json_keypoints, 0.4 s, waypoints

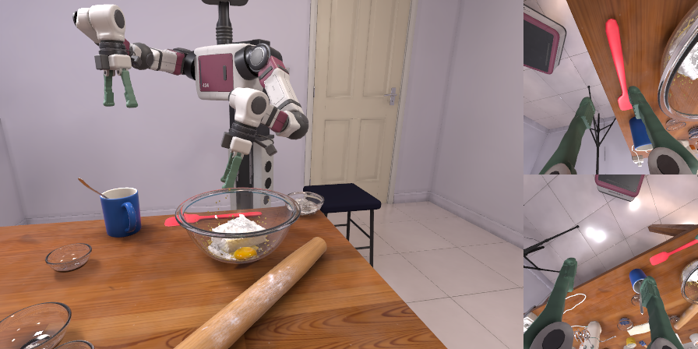R 540 40 288, 0 0 -100, 0 100 0, 100. L 451 351 92, 22 -23 -95, 71 71 0, 55. Camera 1017 857 328, -79 -55 -28, -57 82 0
{"right": {"points": [539.7, 40.1, 408.3, 539.7, -20.0, 288.4, 539.6, 100.0, 288.3]}, "left": {"points": [424.6, 378.1, 205.5, 477.7, 377.3, 91.6, 425.1, 324.5, 91.8]}}

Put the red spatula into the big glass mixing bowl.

{"right": {"points": [539.7, 40.0, 408.4, 539.7, -20.0, 288.4, 539.7, 100.0, 288.3]}, "left": {"points": [449.6, 371.3, 129.6, 502.7, 370.6, 15.7, 450.0, 317.8, 15.9]}}
